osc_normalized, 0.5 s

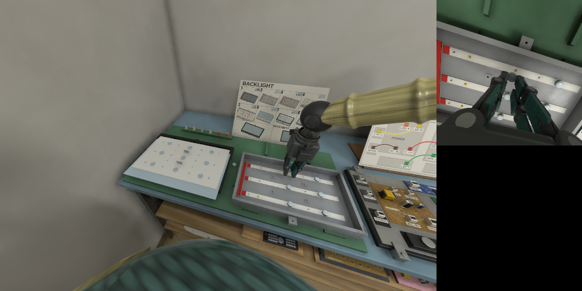R 570 -23 77, -1 1 -100, 24 -97 -1, 17. Base. Head 30 42. Camera 123 40 522, 64 37 -67, 50 -87 0

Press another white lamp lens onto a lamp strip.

[0.026, -0.020, -0.137, 0.000, 0.000, 0.000, 0.86, 0.000, 0.000, 0.000, 0.000, 0.000]
